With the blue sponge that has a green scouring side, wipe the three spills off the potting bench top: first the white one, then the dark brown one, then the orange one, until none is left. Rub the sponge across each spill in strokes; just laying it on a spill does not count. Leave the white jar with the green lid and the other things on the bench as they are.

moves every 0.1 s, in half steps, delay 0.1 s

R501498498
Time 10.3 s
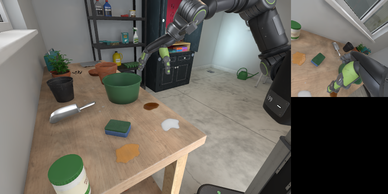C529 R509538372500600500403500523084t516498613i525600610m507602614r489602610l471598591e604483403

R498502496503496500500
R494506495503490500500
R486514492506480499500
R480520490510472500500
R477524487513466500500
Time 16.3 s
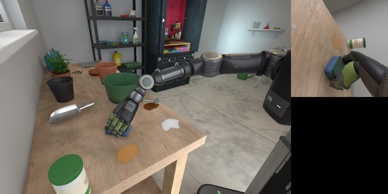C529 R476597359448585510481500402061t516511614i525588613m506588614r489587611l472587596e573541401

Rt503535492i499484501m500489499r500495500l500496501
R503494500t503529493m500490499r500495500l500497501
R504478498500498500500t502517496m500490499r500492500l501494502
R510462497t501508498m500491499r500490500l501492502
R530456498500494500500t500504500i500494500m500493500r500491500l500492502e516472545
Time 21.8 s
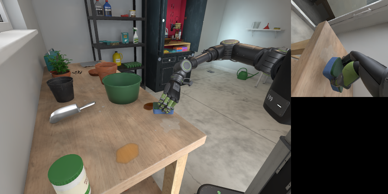C529 R520589387448585504493500400045t516516613i525578614m506576614r489572612l472571599e610531443

R441498510502526501500
R471498505
R490498500500504503500
hold
hold
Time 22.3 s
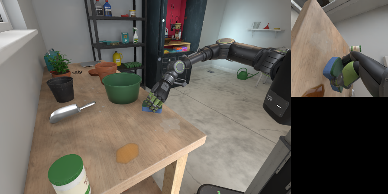C529 R512589389448585510481500402045t516516613i525578614m507576614r489572612l472571599e605529441

hold
hold
R502514504
R504532511
R505542514
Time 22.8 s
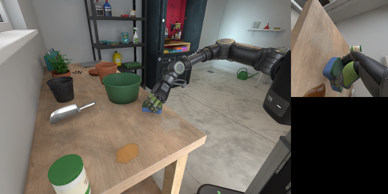C529 R512591390448585510481500402045t516516613i525578614m507576614r489572612l472571599e606530441

R505538514
R507522521
R507508533
R513504558
R517502579
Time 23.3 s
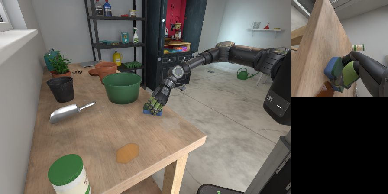C529 R514597398447584510481500402045t515516613i525578614m506576614r489572612l472571599e609534443

R518502590
R517502589
R513502568
R508502545
R497502513
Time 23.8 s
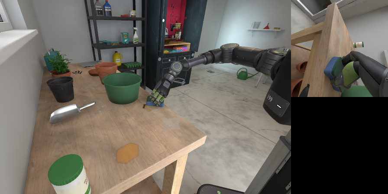C529 R518597416447584510481499402045t515516613i525578614m506576614r489572612l472571599e616536445

R487502485
R474500455
R462500435e454500484
R456500423e448500479
R460500428e449498478
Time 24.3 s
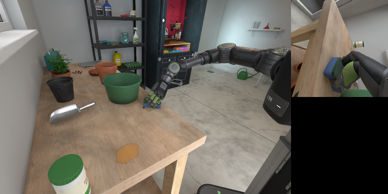C529 R512598408448585510481500402045t515515613i525577614m506575614r489572612l472571599e611535443

R469500443500500500500e462496481
R480500464e474500488
R494500501e497504498
R506500538e512512507
R514500574
